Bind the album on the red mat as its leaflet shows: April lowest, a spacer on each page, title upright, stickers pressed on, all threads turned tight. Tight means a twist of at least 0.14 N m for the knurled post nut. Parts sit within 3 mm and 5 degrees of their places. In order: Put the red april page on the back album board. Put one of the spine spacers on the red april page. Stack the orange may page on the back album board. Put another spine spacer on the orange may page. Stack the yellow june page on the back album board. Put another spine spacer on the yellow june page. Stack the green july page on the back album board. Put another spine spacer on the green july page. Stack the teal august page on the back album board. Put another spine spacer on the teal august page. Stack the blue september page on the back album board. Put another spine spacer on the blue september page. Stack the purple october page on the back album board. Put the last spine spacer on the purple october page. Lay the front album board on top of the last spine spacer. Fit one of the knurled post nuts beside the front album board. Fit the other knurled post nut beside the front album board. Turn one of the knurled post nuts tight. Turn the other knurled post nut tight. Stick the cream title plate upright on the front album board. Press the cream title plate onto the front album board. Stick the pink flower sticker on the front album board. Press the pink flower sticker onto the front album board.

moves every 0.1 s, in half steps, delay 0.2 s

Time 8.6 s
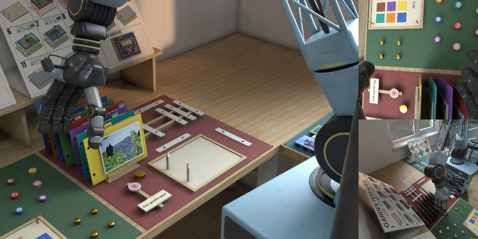C530 R441641491484589456430521568134t500421676i530578678m500578678r470577678e534509477

R547450567487512520500t500507500i500489500m500489500r500489500e548482501
R556474575481516529500t500505500i500489500m500489500r500489500
R560494581476520535500t500505500i500489500m500489500r500489500
R561500584474522539500t500506500i500488500m500488500r500489500
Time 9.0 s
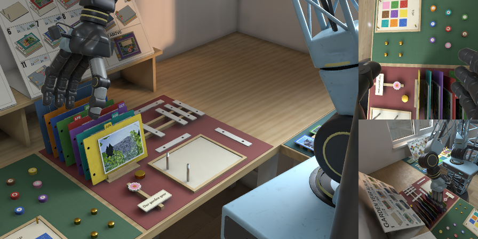C530 R447628500473584452432519571112t500431676i530565678m500565678r470565678e544505478

R559504583471524540500t500508500i500488500m500488500r500489500
R560506586471524542500t500509500i500488500m500488500r500488500
R561508589470526543500t500510500i500489500m500489500r500488500
R564508588471526546500t500510500i500489500m500489500r500488500
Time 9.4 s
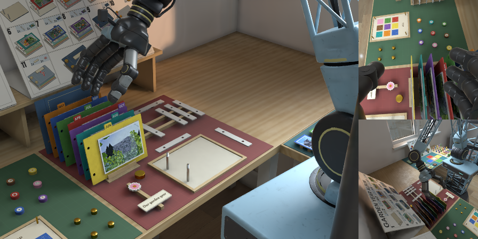C530 R458627516445564445439515578091t500437676i530551678m500551678r470552678e551507490

R562514587469526545500t500510500i500488500m500488500r500488500
R559526585469526545500t500509500i500488500m500488500r500488500e522566619
R550544575471524542500t500510500i500495500m500495500r500495500
R535572550479518532500t500511500i500495500m500495500r500495500
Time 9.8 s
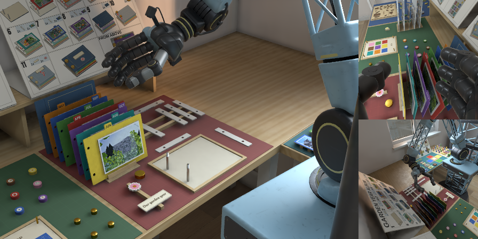C530 R468628532423536447448513584071t500446676i530540678m500540678r470540678e556513505

R516596527486512522500t500512500i500497500m500497500r500497500
R500608504490506513500t500512500
R490608493t500504499i500497499m500497499r500497499e476588575
R490592489t500511497i500493498m500493498r500493498e475570552
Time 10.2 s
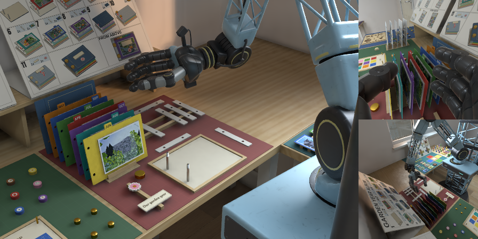C530 R475643544411508455457516589049t500459676i530532678m500532678r470532678e558535533

R491568490500502500500t500503500i500499500m500499500r500499500e480550535
R498534495t500504499i500499500m500499500r500499500
R499512497t500500501i500503501m500503501r500503501
hold
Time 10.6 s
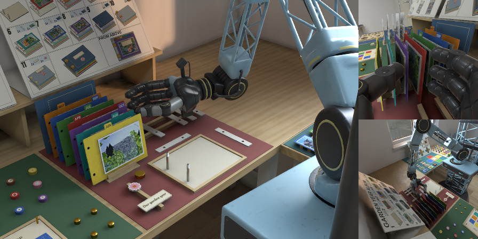C530 R473659542410505456457516589037t500467675i530528677m500528677r470528677e554547542

R500500500
Rt500502500i500503500m500503500r500503500
Rt500516499i500505500m500505500r500505500
Rt500519497
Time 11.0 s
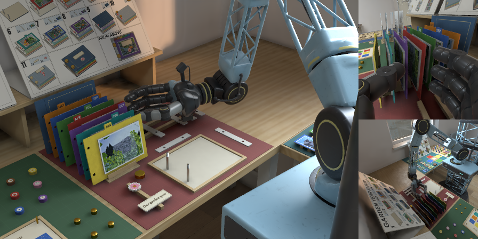C530 R473660542410505456457516589040t500467676i530530678m500530678r470530678e554546541

Rt500519497
Rt500519495
Rt500517495
hold
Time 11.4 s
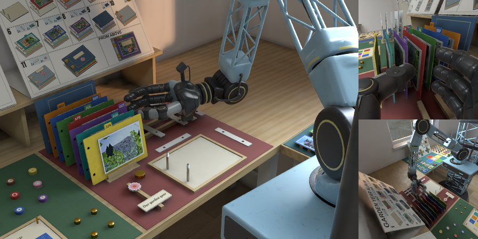C530 R473660542410505456458516589026t500485674i530534678m500534678r470535678e554546541

hold
hold
hold
R485498485498500499500
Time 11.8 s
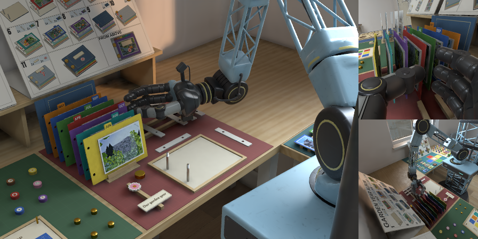C530 R473660542410505456457516589012t500499669i530535678m500535678r470535678e554546541

R470498469
R462498463499500497500
R466500472499500497500
R481500485
hold
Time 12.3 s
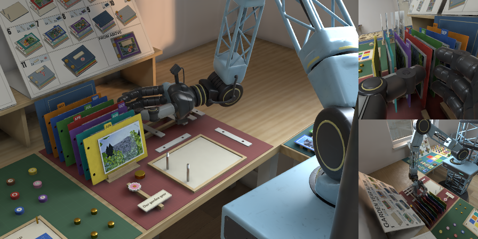C530 R469660537410506456458518589012t500499669i530535678m500535678r470535678e551545540

R500498500
hold
hold
Rt500507495i500492501m500492501r500492501
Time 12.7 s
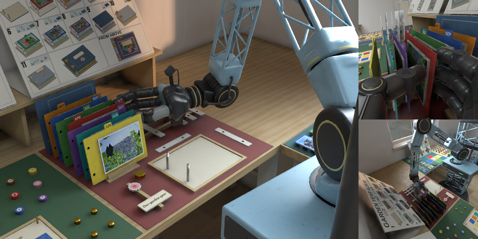C530 R466659535410506456458518589012t500500669i530534678m500535678r470535678e550545539

Ri500486497m500486497r500486497
Ri500486496m500486496r500486496
Rt500504497i500486496m500486496r500486496
Rt500505497i500486495m500486495r500486495
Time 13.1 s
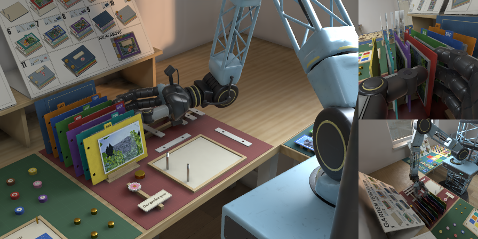C530 R466659535410506456458518589002t500504666i530528678m500529678r470529678e550545539

Rt500507498
Rt500510497i500488495m500487495r500487495
Rt500512497
Rt500512497
Ri500487495
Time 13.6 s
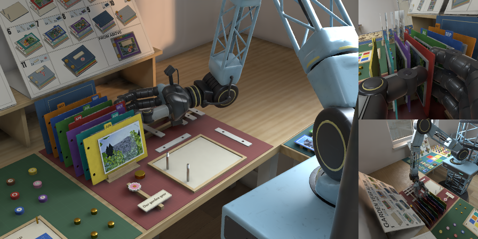C530 R466659535410506456458518589000t500503667i530523676m500524676r470524677e550545539

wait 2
R509480510
R522462525
R548464550
R570486568e537500510
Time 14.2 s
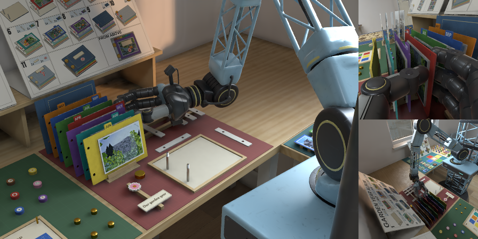C530 R467657536410506456458518589000t500505668i530525677m500525677r470525677e552542538

R582498582e539514521
R584500583e540518524
R584498581e529520524
R585502575495500496500e508520517
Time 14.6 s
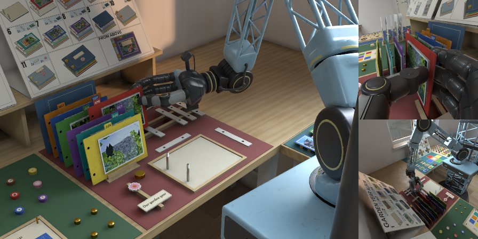C530 R481654550410506456458518589000t500505668i530525677m500525677r470525677e560543540

R582502547481500483500e499504502
R579506515468500468500e507486490
R570506485461500459500e517472481
R559508470459502455500
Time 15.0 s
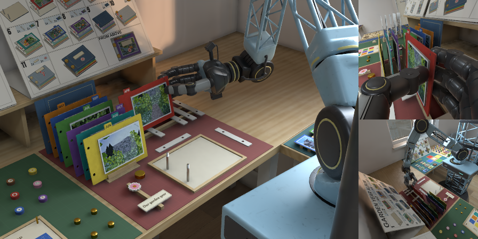C530 R498655563411510455460528587000t500505668i530525677m500525677r470526677e562544541

R552510462458502453500
R552510462456500452500
R552510462456500452500
R552510462456500452500
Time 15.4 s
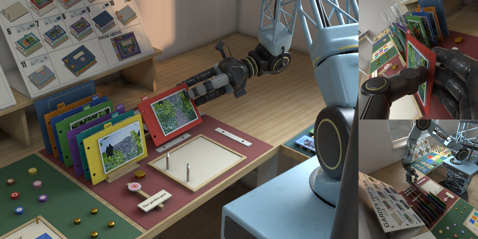C530 R511657557416524452475562574000t500505668i530525677m500525677r470526677e562538536

R551510459456500452500e472490483
R550510461458500453500e468496488
R547510464459500455500
R544510465461500459500
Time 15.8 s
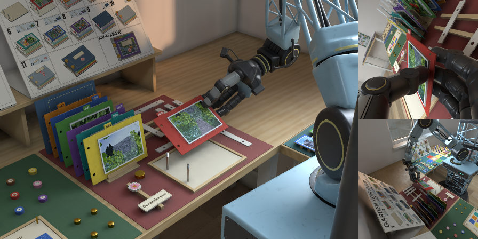C530 R522659550425534443501586551000t500505668i530525677m500525677r470526677e558535533

R536508474469498467500
R522506481479498478500
R509504491490498489500
R502502495
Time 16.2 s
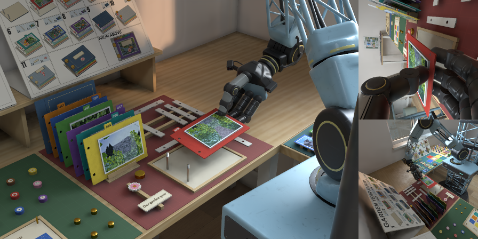C530 R530661544434538435525592529000t500505668i530525677m500525677r470526677e554536533

hold
hold
R486496487
R473494473
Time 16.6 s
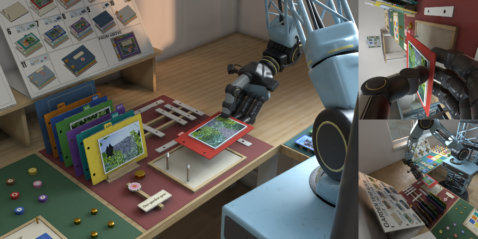C530 R531661543436538434527592527000t500505668i530525677m500525677r470526677e554536533

R462492461
R462496463
R466500468
R474504475
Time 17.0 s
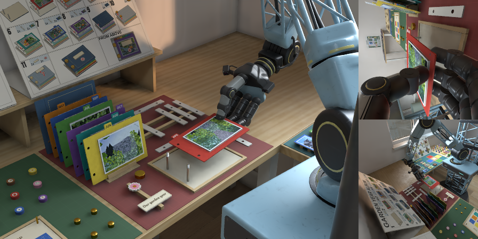C530 R526660538436538433527592527000t500505668i530525677m500525677r470526677e552534530

R487502485
hold
hold
hold
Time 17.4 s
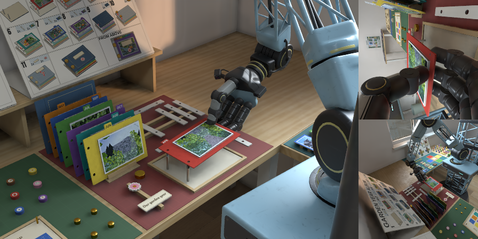C530 R521661533436538433527592527000t500504668i530525677m500525677r470526677e550532528

R501500503
hold
R501506503
R500510500e490510507
R500514500501500498500
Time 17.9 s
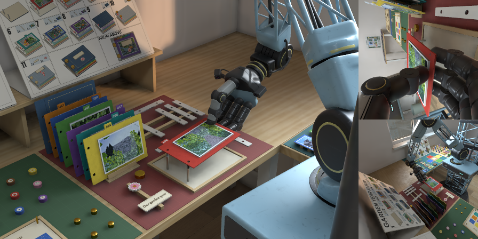C530 R521661533436538433527592527000t500504668i530525677m500525677r470526677e550532528

R498516499503500497500
R497522497508500492500
R495526496511500490500
R495524496512500488500
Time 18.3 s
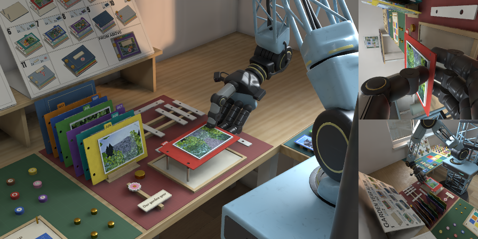C530 R521665533437541434529591529000t500505668i530525677m500525677r470526677e548534528

R499518497509500489500
R498510499
hold
hold
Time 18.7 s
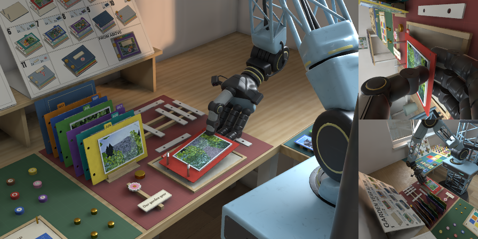C530 R521669533440549437535587534000t500505668i530525677m500525677r470525677e546532526

R500498500502500501500
hold
hold
R507500505t500505498i500492498m500492498r500493498
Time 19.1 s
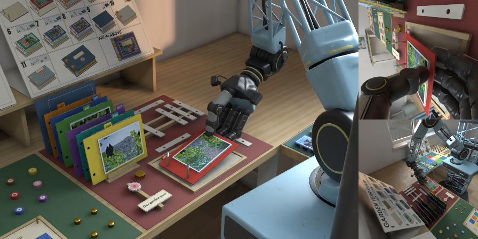C530 R520669533440549437535587535000t500505668i530525677m500525677r470526677e546532526

R512500512t500501500i500499500m500499500r500499500
R523500523t500499500i500501500m500501500r500501500
R530496531501500498500
R534472532508500492500
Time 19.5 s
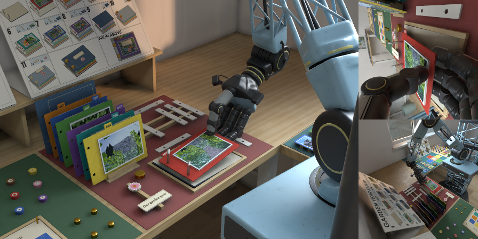C530 R522669535440549437535587535001t500502670i530526678m500527678r470527678e547533527

R534452526515500485500t500500499
R529460517527500473500t500490503
R527488512536500463500t500483505
R523506508542500460500t500480506i500499501m500499501r500499501
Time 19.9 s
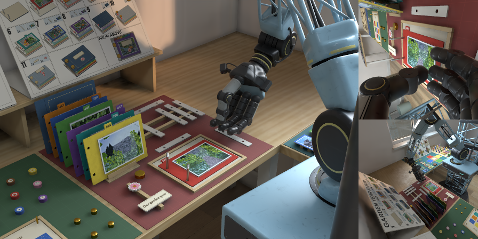C530 R528663540443558441541582541001t500503669i530526677m500526677r470527677e549528523

R524512506545498459500t500484505r500498501e480442393
R524514506544498456500i500498501m500498501
R522516505544500456500i500497500m500497500r500497500
R523516503544500456500t500497501i500497500m500497500r500497500e499458408
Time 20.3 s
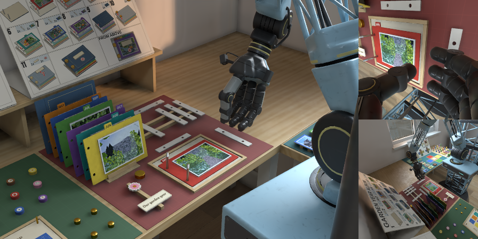C530 R535666542466587465561549562020t500482675i530525678m500526678r470526678e546513498

R523520503544500456500i500497500m500497500r500497500e506466422
R518524504539498462500i500497500m500497500r500497500e498480446
R512528503530498472500t500499500i500497500m500497500r500497500e480494467
R505520502518498484500i500497500m500497500r500497500
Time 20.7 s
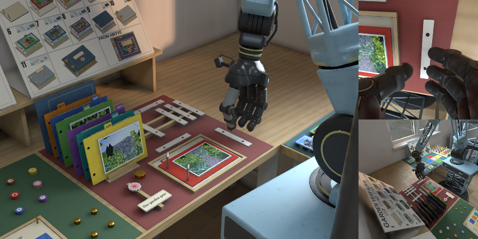C530 R540670544492599491570512571019t500480676i530522678m500522678r470522678e546506484

R500510500508500492500m500497500r500497500
hold
R501500498i500499500
hold
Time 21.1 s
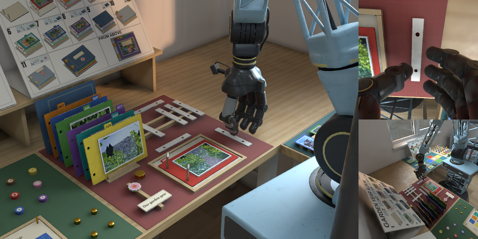C530 R541672544499600499570501571017t500479676i530519678m500519678r470519678e544506482

hold
R501518498
R501532498
R501532498
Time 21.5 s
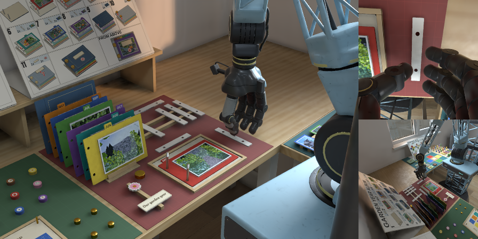C530 R541672544500600499570501571016t500479676i530519678m500519678r470519678e544506482

R500520500
hold
R500504500
hold
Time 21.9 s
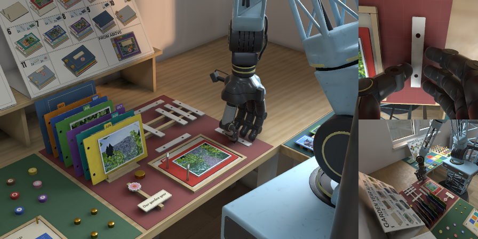C530 R541678544500600499570501571016t500479676i530519678m500518678r470519678e541509486

hold
Rt500503500i500496500m500496500r500496500
Rt500505500i500495500m500495500r500495500
Ri500495500m500495500r500495500
Rt500505500i500495500m500495500r500495500
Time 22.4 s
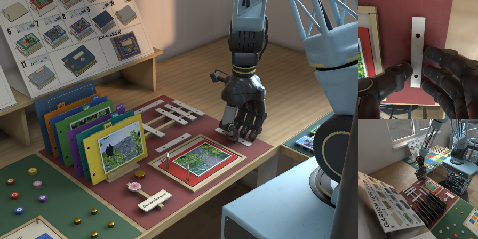C530 R541678544500600499570501571012t500481676i530516678m500516678r470516678e541509486

Rt500505500i500495500m500495500r500495500
Rt500505500i500495500m500495500r500495500
Rt500505500i500495500m500495500r500495500
Rt500505500i500496500
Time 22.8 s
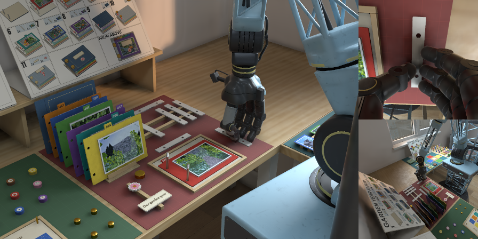C530 R541678544500600499570501571001t500486676i530511678m500511678r470511678e541509486

Rt500502499i500498499m500498499r500498499
Rt500506497i500496498m500495498r500496498
Rt500509496i500494498m500493497r500494498
Rt500510496
hold
Ri500495498
R500496500
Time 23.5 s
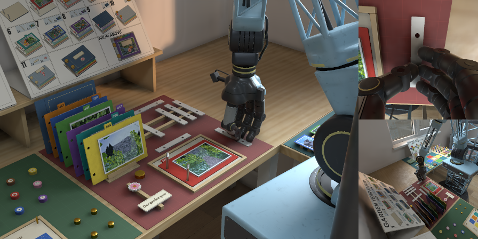C530 R541678544500600499570501571000t500489676i530507678m500508678r470507678e541509486

R500486500
R491472490
R479464473
R460466452
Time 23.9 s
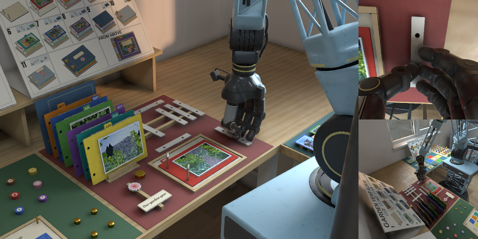C530 R541676544500600499570501571000t500489676i530507678m500508678r470507678e542508485

R446472434
R436476423
R435476421e525478443
R435478421e538478458
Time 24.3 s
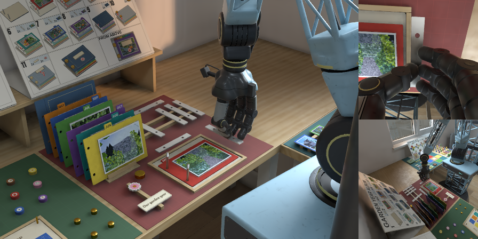C530 R531669531500600500570500571000t500489676i530507678m500508678r470507678e545503470

R435478421e545480467
R433478420e540484470
R435476419e536488472
R441482426e524492480
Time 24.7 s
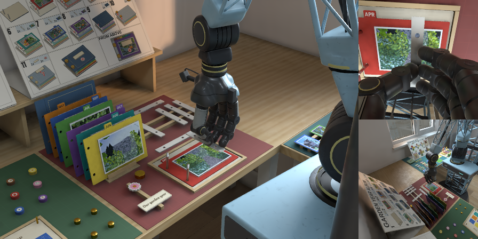C530 R519665517500600500570500571000t500489676i530507678m500508678r470507678e551500464

R451496439e507498490
R465504460e494502499
R482504481e495502502
hold
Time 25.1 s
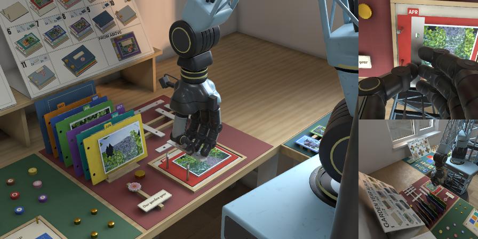C530 R508663503501600500570499571000t500489676i530507678m500508678r470507678e555498459

hold
hold
R489500491
R478502481
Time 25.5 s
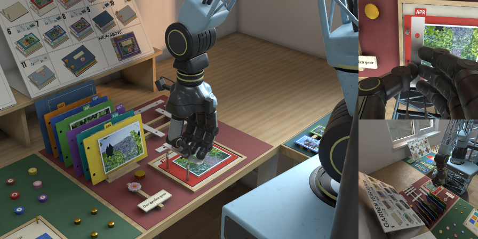C530 R507663502500600500570500572000t500489676i530507678m500508678r470507678e555498459

R481506483
R492512492
R500516500
R500520500
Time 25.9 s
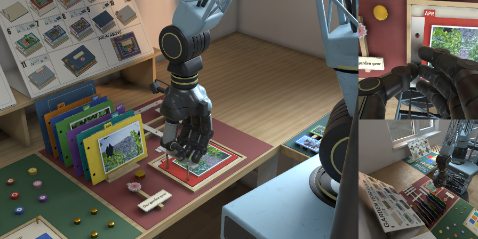C530 R504664500500600500570500572000t500489676i530507678m500508678r470507678e553498459

R500530500
R502540501
R500546500
R500542500
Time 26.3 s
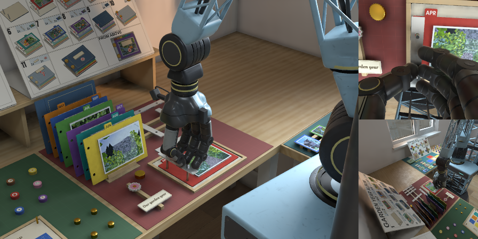C530 R504670500500600499570500571000t500489676i530507678m500508678r470507678e547500462

R500526500
hold
hold
hold
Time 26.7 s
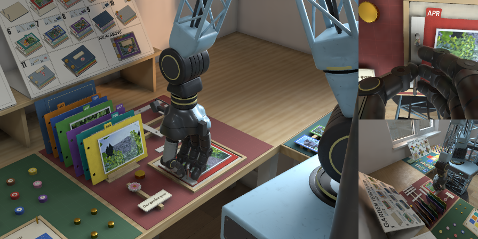C530 R504676500500600499570500572000t500489676i530507678m500508678r470507678e541503466

hold
Rt500503499i500501500m500501500r500501500
R500496500t500473506i500524505m500529505r500523505
Rt500451505i500556503m500550504r500558503
R500490500t500442502i500565500m500559501r500565500
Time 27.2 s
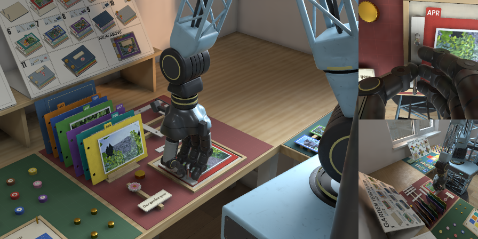C530 R504676500500600499570500571000t500489676i530507678m500508678r470507678e541503465

R502474501t500449496i500552497m500550498r500553497
R501452503t500466494i500533494m500535494r500536493
R489426500499494502500i500513496m500517495r500514496
R473416501498486505500i500505498m500507497r500505498
